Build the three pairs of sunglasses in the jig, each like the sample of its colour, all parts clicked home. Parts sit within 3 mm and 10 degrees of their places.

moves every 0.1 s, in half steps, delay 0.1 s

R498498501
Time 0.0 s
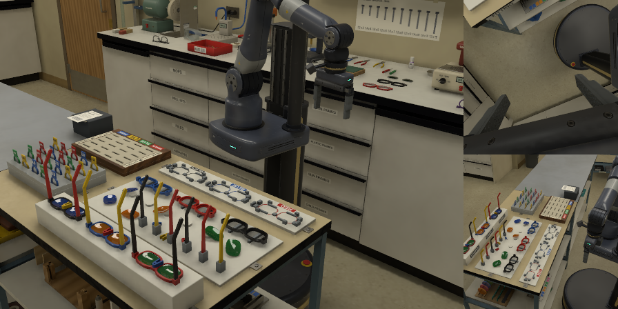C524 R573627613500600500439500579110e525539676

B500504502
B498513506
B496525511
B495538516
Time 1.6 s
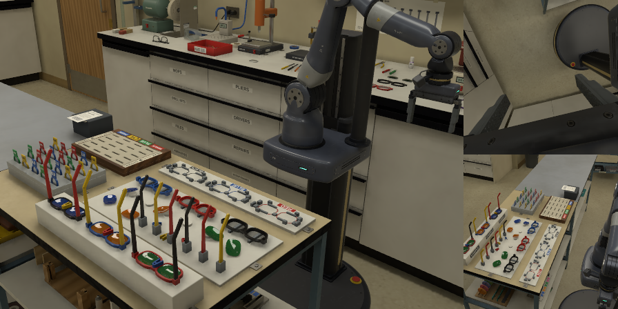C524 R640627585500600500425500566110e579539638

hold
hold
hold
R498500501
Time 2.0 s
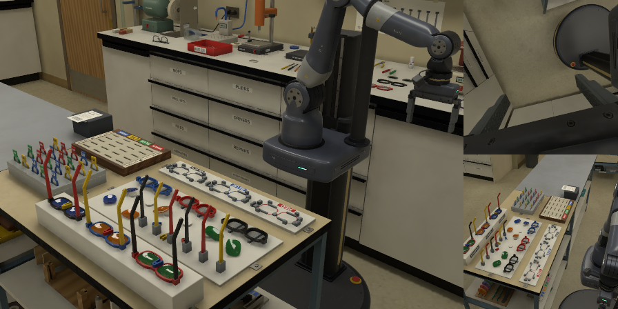C524 R639627585500600500425500566110e580539638

hold
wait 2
E488501
E462502
E434503
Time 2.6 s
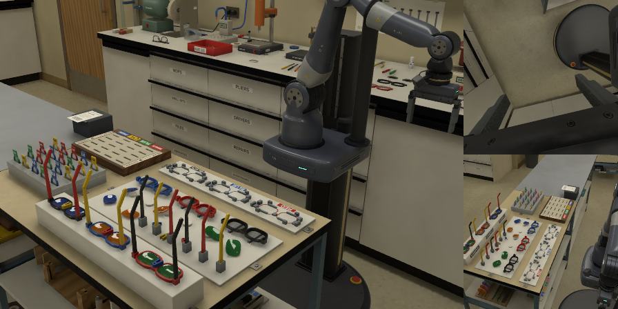C524 R639627585500600500425500566110e580539637

E418504
E425504
E450503
hold
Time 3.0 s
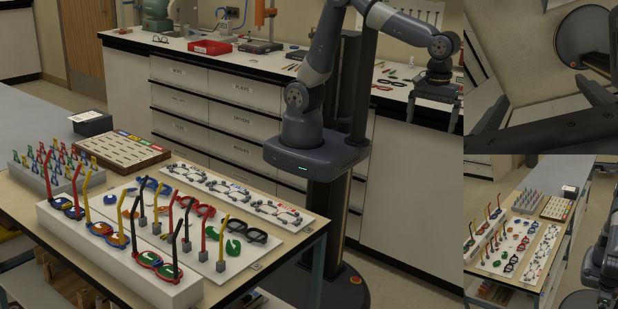C524 R639627585500600500425500566110e580539637

hold
hold
hold
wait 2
R483500499500500500460
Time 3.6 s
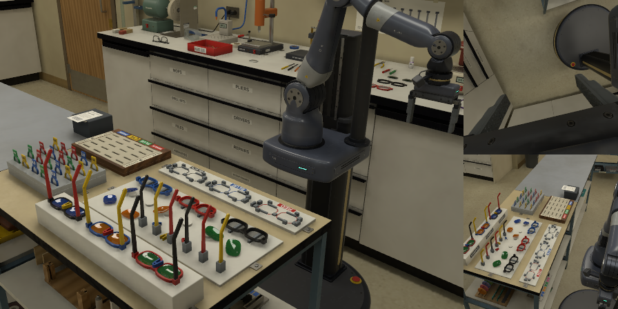C524 R639627585500600500425500566110e580539637

R463504497500500500460
R435506495498500501460
R408510492498500501460
R393512490497500503460
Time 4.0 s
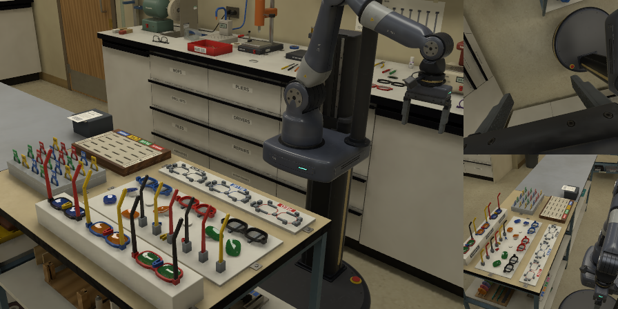C524 R631628584500600499425500566092e576538639

R383512490497500503460
R383512490497500503460
R382512489497500503464
R382514489
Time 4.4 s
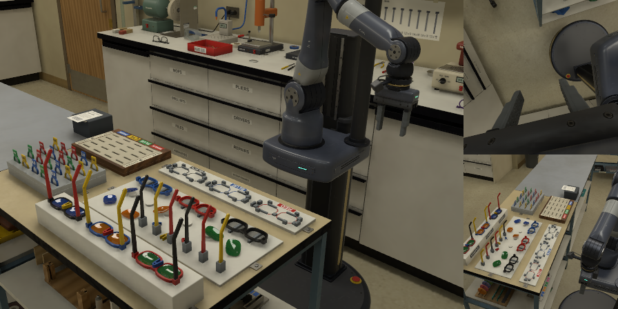C524 R608631582499600498425501566056e565535646

R382512489497500503500
R380512490
R382512489498500504500
R382514489497500505500
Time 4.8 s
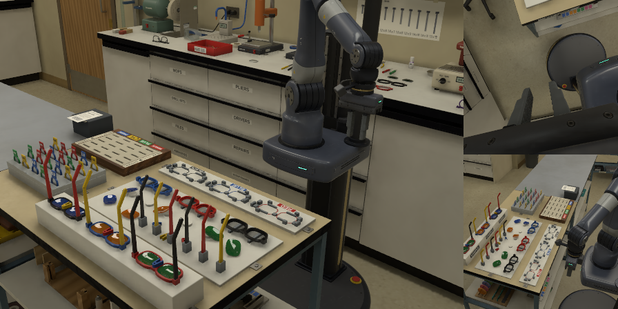C524 R582634579498600496425501566029e560535651

R383514487
R380512487497500503500
R382512489497500503500
R379514489497500505500
